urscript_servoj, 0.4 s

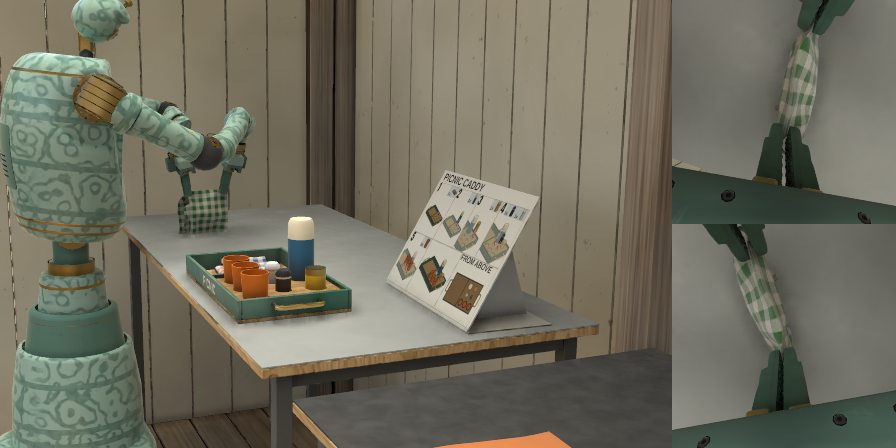R joints 65 -5 -58 69 107 -125 -72, 461 81 130, -20 21 -96, 5 98 20, 2. L joints 80 21 -93 124 113 -133 152, 351 80 129, 20 20 -96, 3 -98 -20, 5. Torso joints 340. Base. Camera -322 -2605 556, 39 90 -19, 92 -39 0
servoj([1.1409, -0.0811, -1.0156, 1.2021, 1.8737, -2.1881, -1.2652]) # right
rq_move(249) # right
servoj([1.3997, 0.3601, -1.6309, 2.1663, 1.9645, -2.3229, 2.6513]) # left
rq_move(242) # left
set_torso([0.340])
set_base([0.000, 0.000, 0.0000])

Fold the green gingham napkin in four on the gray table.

servoj([1.1063, -0.0214, -1.0014, 1.2614, 1.8780, -2.1804, -1.2800]) # right
rq_move(253) # right
servoj([1.3839, 0.2906, -1.6452, 2.1063, 1.9635, -2.3415, 2.6865]) # left
rq_move(239) # left
